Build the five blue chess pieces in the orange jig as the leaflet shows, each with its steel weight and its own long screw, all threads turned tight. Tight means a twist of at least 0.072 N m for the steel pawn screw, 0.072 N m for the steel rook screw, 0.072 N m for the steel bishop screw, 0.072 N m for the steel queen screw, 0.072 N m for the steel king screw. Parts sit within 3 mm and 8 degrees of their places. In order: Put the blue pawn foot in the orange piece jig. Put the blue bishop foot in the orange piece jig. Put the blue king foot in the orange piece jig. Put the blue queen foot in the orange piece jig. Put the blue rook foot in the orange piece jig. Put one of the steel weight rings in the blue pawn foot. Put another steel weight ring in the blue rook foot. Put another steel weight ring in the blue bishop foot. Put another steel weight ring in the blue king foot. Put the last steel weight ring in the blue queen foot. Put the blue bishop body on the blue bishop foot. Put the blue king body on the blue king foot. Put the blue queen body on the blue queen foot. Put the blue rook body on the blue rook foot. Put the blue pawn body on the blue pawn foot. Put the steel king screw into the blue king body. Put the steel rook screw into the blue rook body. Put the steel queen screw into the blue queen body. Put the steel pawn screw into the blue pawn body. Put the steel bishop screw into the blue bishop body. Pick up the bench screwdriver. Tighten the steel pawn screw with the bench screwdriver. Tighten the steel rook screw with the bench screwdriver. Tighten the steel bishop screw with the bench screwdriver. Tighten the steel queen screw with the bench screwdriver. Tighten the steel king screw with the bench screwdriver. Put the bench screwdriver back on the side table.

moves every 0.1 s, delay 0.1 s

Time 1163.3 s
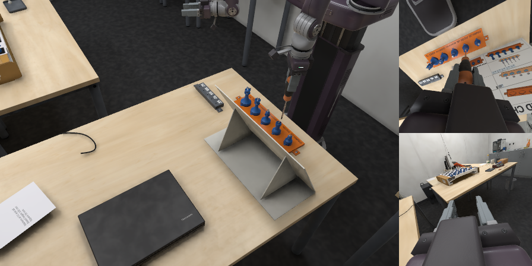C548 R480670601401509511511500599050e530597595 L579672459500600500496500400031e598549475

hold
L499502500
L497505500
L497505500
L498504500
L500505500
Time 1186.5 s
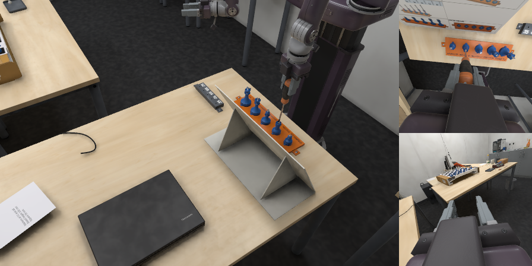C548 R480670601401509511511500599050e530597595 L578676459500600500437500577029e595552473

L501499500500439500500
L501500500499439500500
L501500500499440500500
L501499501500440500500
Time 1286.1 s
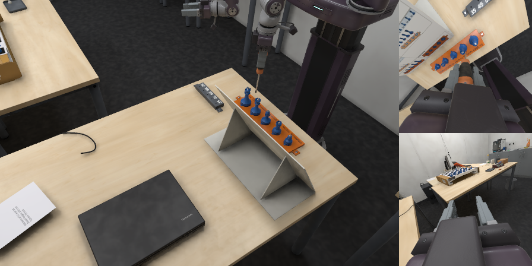C548 R480670601401509511511500599050e530597595 L557671493500600500508500600031e586549499

L498497506500450500500
L498497506500450500500
L498497506500451500500
L498497506500452500500
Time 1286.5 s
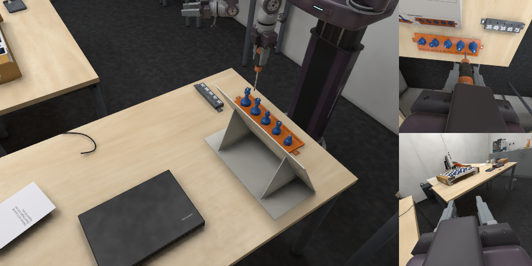C548 R480670601401509511511500599050e530597595 L556670495500600500440500580031e586549500

L498497506499451501500
L498497506499450501500
L498498506500451500500
L497497506500451500500
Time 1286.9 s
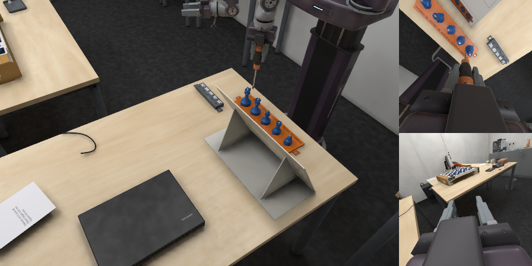C548 R480670601401509511511500599050e530597595 L554669498500600500402500522031e585549502

L498497506500451501500
L498497506500451501500
L498498506500451500500
L498498505500454500500
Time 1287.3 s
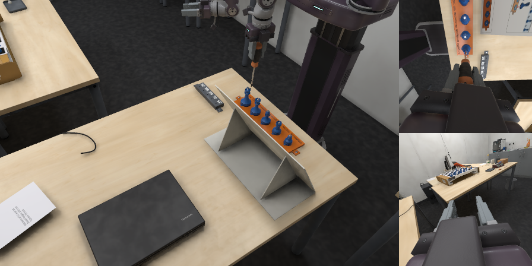C548 R480670601401509511511500599050e530597595 L553668501500600500412500453031e585549504

L499498504499459501500
L500500503500472501500
L500503502500485500500
L501503500500494500500
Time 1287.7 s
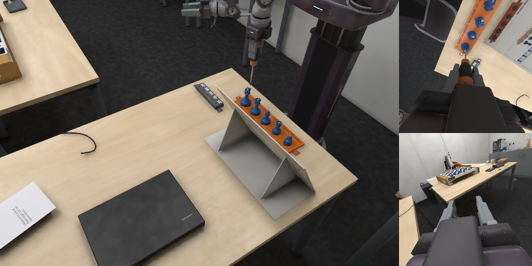C548 R480670601401509511511500599050e530597595 L552669502500600500440500420031e585549505

hold
hold
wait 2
L501499500
hold
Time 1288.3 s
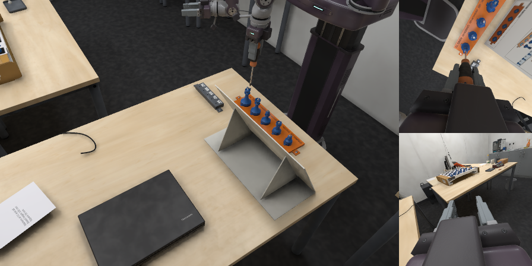C548 R480670601401509511511500599050e530597595 L552669502500600500441500419031e585550505

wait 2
L499504502
L497509503
L497510503
L498508502
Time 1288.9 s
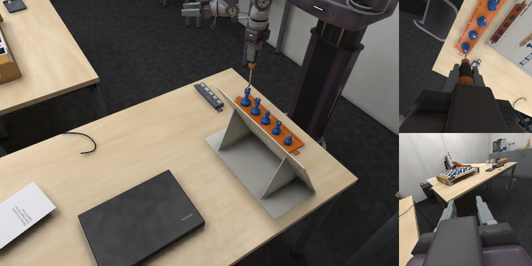C548 R480670601401509511511500599050e530597595 L550673503500600500441500419031e582553506

L500506501
L502506500
hold
hold
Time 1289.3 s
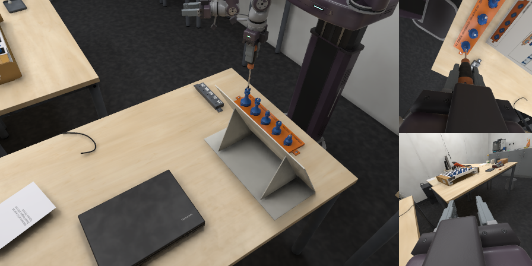C548 R480670601401509511511500599050e530597595 L550673504500600500441499419031e582554506

hold
L504504498500525499500
L505503497500550499500
L506503496500561500500
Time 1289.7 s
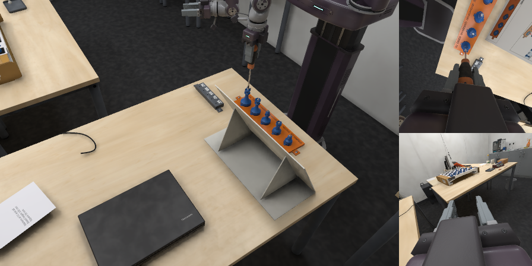C548 R480670601401509511511500599050e530597595 L550673503500600500417500444031e582553506

L506502496500562500500
L504501498500562499500
L503501499500563499500
L503501500500563499500
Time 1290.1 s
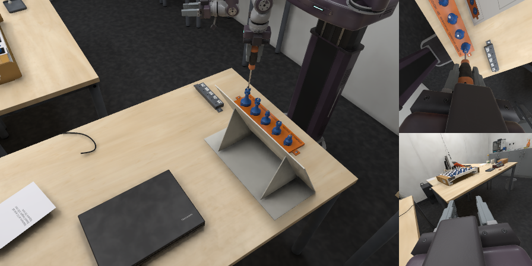C548 R480670601401509511511500599050e530597595 L551674502499600500405499530031e582553505

L503501499500562499500
L502501499500562499500
L502501499500562500500
L502501499500562500500
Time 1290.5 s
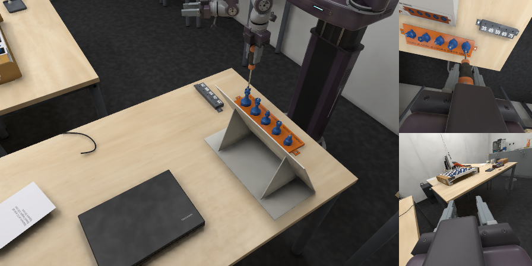C548 R480670601401509511511500599050e530597595 L551674502500600500464500593031e582553505

L502501500500562500500
L502501500500562499500
L502501500500562499500
L503501499500562499500
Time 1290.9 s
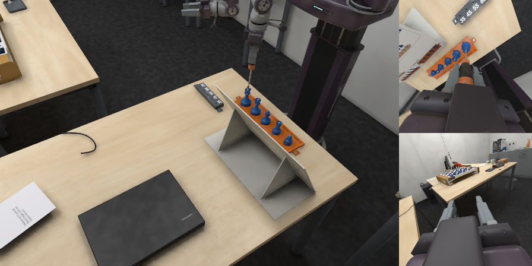C548 R480670601401509511511500599050e530597595 L551674502500600500550500587031e582553505

L503501499501563500500
L503501500501562500500
L503501500500562499500
L502501500500562499500
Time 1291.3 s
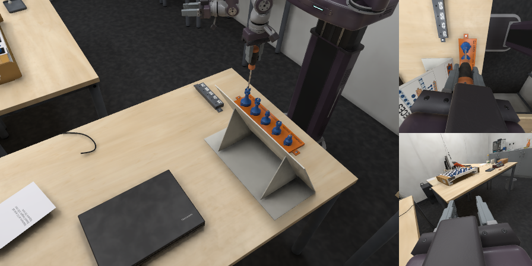C548 R480670601401509511511500599050e530597595 L551674502500600500599500514031e582553505

L502501499500562499500
L503501499500562500500
L503500499500557500500
L503496499
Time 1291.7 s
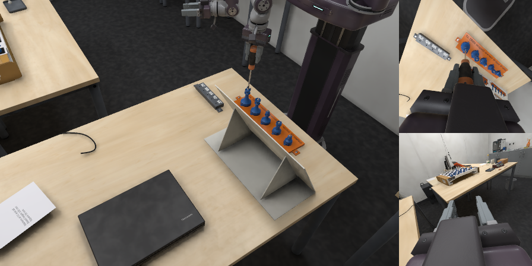C548 R480670601401509511511500599050e530597595 L551674502500600500575500433031e582553505

L502492500500500499500
L501492500500470500500
L501496500500451500500
L502499500500442500500
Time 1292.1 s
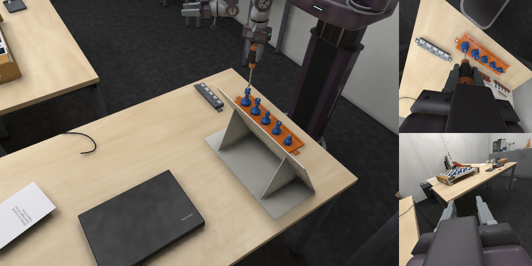C548 R480670601401509511511500599050e530597595 L551672502500600500591500459031e583552505

L502499500500440500500
L501499499499439500500
L501499499499439500500
L501499500499439500500
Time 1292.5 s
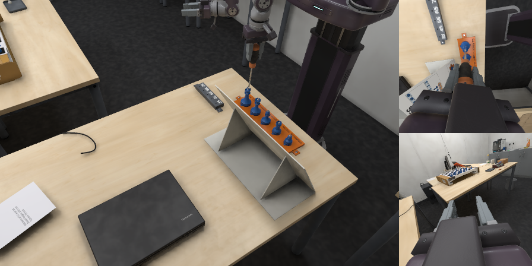C548 R480670601401509511511500599050e530597595 L551672502500600500589500545031e583552505

L501499500500440501500
L501499500500439501500
L502499500500439500500
L502499500500440500500
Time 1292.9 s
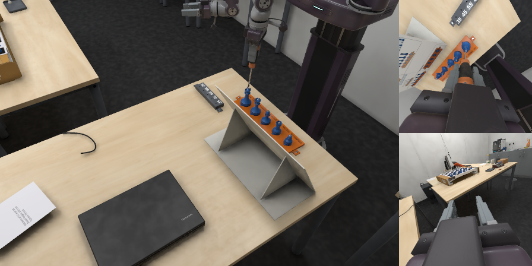C548 R480670601401509511511500599050e530597595 L551672502500600500523500597031e583552505

L501499500500439500500
L501499500500440500500
L501499499500440500500
L502499499499440501500
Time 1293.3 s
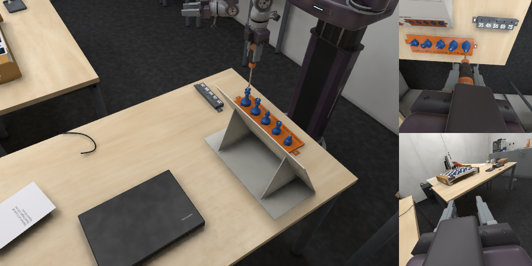C548 R480670601401509511511500599050e530597595 L551672502500600500440500580031e583552505

L502499500499439501500
L502499500500439500500
L501499500500440500500
L501499499500439500500
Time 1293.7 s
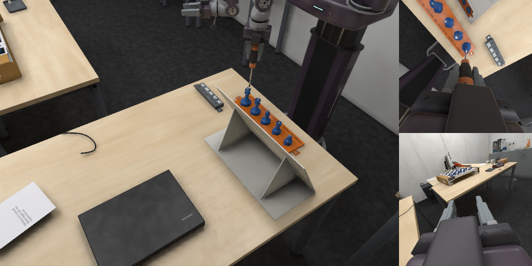C548 R480670601401509511511500599050e530597595 L551672502500600500400500505031e583552505

L501499500499439501500
L501499500499440501500
L502499500499444500500
L502499499500463500500
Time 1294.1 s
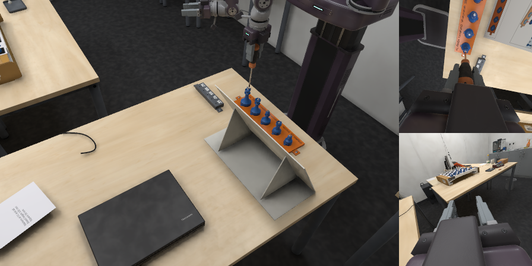C548 R480670601401509511511500599050e530597595 L551672502500600500431500427031e583552505

hold
L501499500
hold
hold
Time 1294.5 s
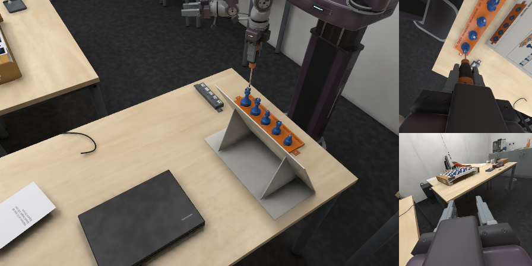C548 R480670601401509511511500599050e530597595 L551672502500600500441500420031e583552505

L500500501
L498501502
hold
hold
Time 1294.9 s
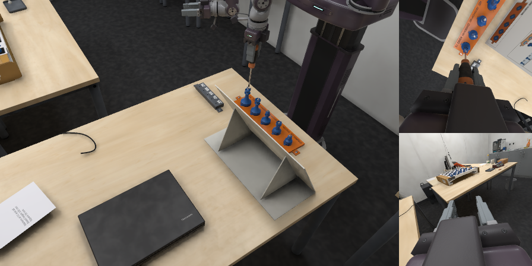C548 R480670601401509511511500599050e530597595 L550672503500600500440500420031e583553506

hold
L501499500
hold
L501502500
L501505500500504500500
L502504499500524500500
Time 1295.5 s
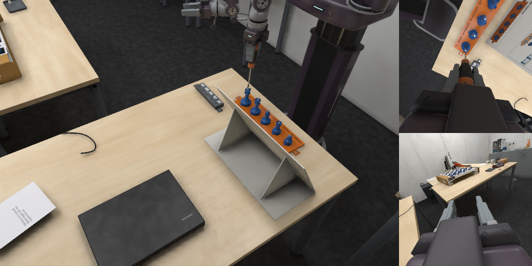C548 R480670601401509511511500599050e530597595 L550673503500600500440500420031e582554506

L502501499500547500500
L503500499501559500500
L503500499501562500500
L502500498501561500500
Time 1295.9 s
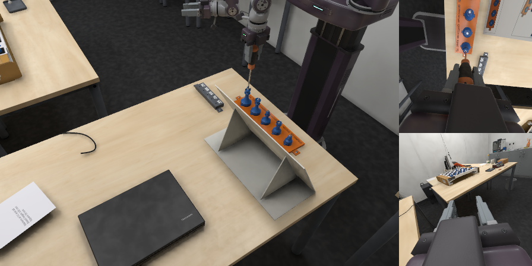C548 R480670601401509511511500599050e530597595 L551674503500600500403500475031e582554506

L501500499500562500500
L501500499500562500500
L502500500500562500500
L502500500500562500500
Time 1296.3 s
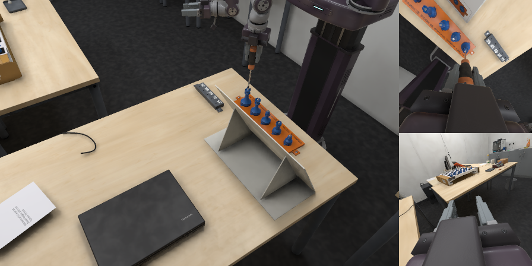C548 R480670601401509511511500599050e530597595 L551674503500600500420500560031e582554505

L501500499500562500500
L501500499500562500500
L501500499500563500500
L501500500500562501500
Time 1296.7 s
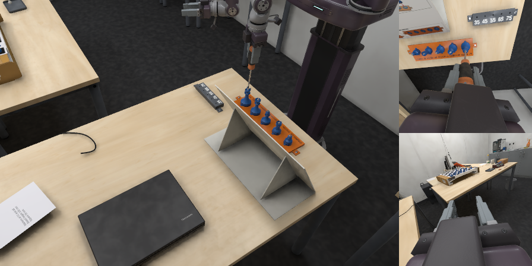C548 R480670601401509511511500599050e530597595 L551674503500600501497499600031e582554505

L501500500500562501500
L501500499500562500500
L501500499500561500500
L501500499500562501500
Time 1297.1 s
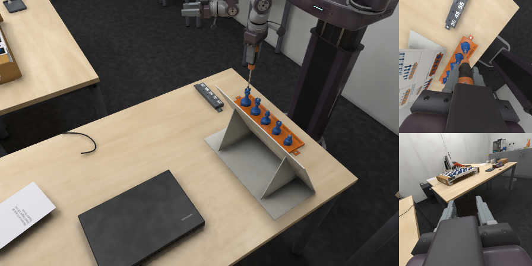C548 R480670601401509511511500599050e530597595 L551674503501600500576499565031e582554505

L501500500501562501500
L501500500501562500500
L501500500500562500500
L501500500500562501500
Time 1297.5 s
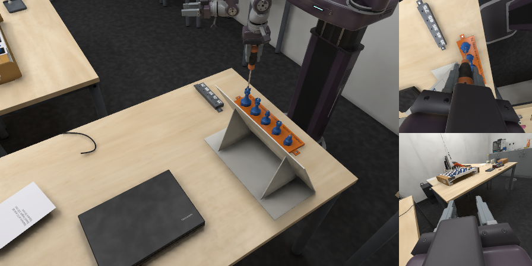C548 R480670601401509511511500599050e530597595 L551674503501600500598499480031e582554506

L502500500501556501500
L502495499501531500500
L502491499500500500500
L500492500500470500500
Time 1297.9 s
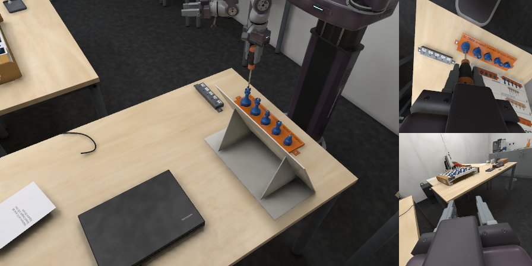C548 R480670601401509511511500599050e530597595 L551673503500600500570500428031e583553505

L501496500500450500500
L501499500500442500500
L501499500499440500500
L501499500499440500500
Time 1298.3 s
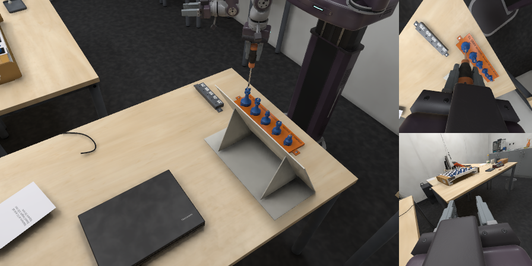C548 R480670601401509511511500599050e530597595 L551672503500600500600500490030e583552505

L501499500499439500500
L502499500500439501500
L502499500500439501500
L501499500500440500500
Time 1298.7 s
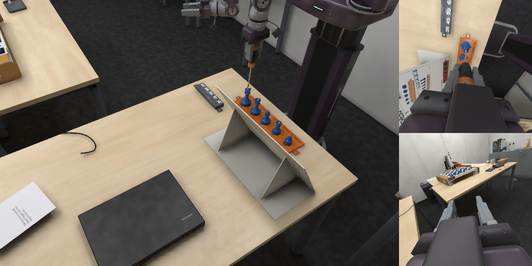C548 R480670601401509511511500599050e530597595 L551672503500600500570500571030e583552506

L501499500500440500500
L501499500500439500500
L502499500500440500500
L501499499500440500500
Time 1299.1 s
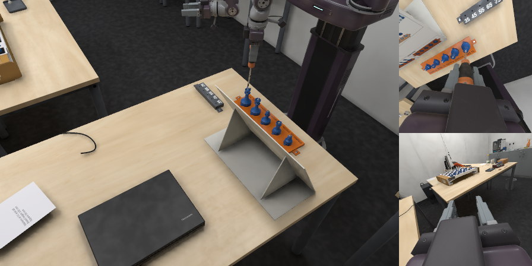C548 R480670601401509511511500599050e530597595 L551672503500600500490500600031e583552506

L501499499499440500500
L501499500499439501500
L502499500500439501500
L502499500500440501500
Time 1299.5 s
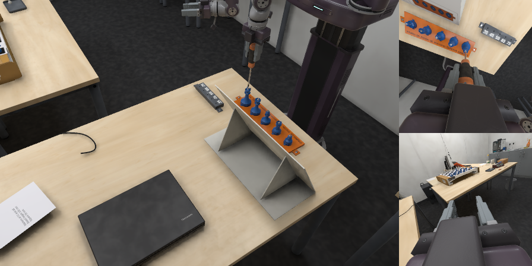C548 R480670601401509511511500599050e530597595 L550672503500600500418500557031e583552506

L501499500500439500500
L501499500500439500500
L501499500500439500500
L502499500499439500500
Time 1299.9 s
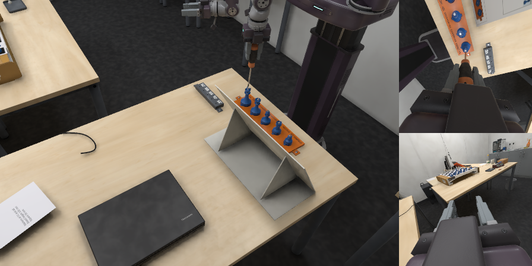C548 R480670601401509511511500599050e530597595 L550672503500600500404500472031e583552506

L502499500499444500500
L501499499499464501500
L501499499
L502499500500498500500
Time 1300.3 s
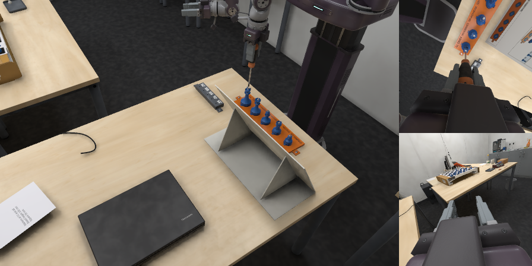C548 R480670601401509511511500599050e530597595 L550672503500600500440500420031e583552506

hold
hold
L500504500
L500508500500504500500
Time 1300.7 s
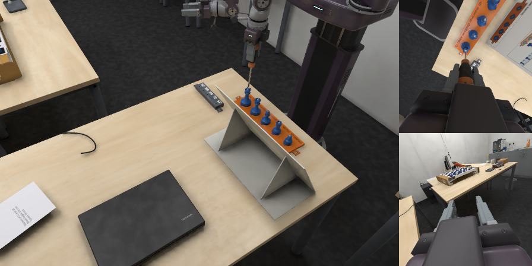C548 R480670601401509511511500599050e530597595 L551672503500600500441500419031e583553506

L501506499500525500500
L502501499501548501500
L502500498501559501500
L502500498500561500500
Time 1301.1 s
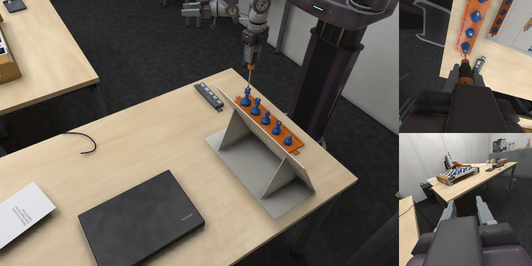C548 R480670601401509511511500599050e530597595 L550674503500600500411500454031e582554505

L502500499500562500500
L502500499500562500500
L501500499500562500500
L501500499500561500500
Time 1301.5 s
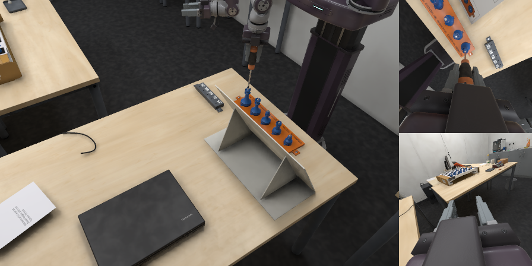C548 R480670601401509511511500599050e530597595 L551674503500600500409500541031e582554505

L501500499500562500500
L502500499500562500500
L502500499500562500500
L502500500500562500500
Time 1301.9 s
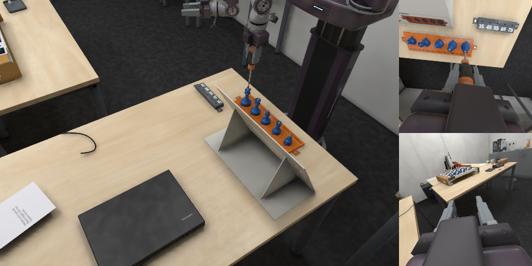C548 R480670601401509511511500599050e530597595 L551674503500600501474499597031e582554505

L501500500500562500500
L501500499500562500500
L501500499500562501500
L501500499500562501500
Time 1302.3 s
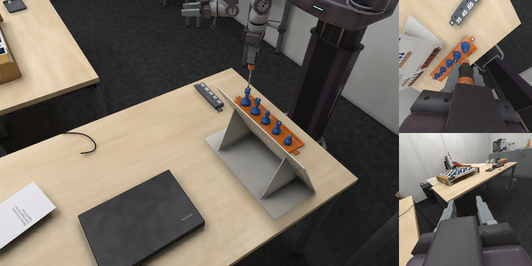C548 R480670601401509511511500599050e530597595 L551674503501600501560499580031e582554505

L501500499500561501500
L501500500500562500500
L501500500500562500500
L501500500500563500500
